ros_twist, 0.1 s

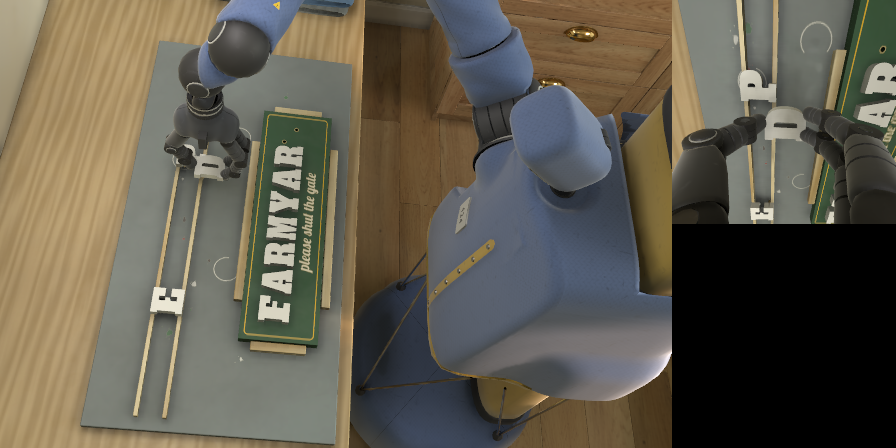R 640 -108 81, -2 0 -100, -100 1 2, 44, tips 0 -34 176, 15 33 178, -15 32 178. Base. Camera 525 627 1268, -10 -47 -88, -99 -5 13

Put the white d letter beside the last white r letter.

twist: {linear: {x: -0.172, y: -0.143, z: 0.002}, angular: {x: 0.00, y: 0.00, z: 0.00}}
gripper: {position: 0.030}
thumb: {thumb_x: 0.000, thumb_y: 0.000, thumb_z: 0.000}
index: {index_x: 0.000, index_y: 0.000, index_z: 0.000}
middle: {middle_x: 0.000, middle_y: 0.000, middle_z: 0.000}
cmd_vel: {linear: {x: 0.000, y: 0.000}, angular: {z: 0.00}}
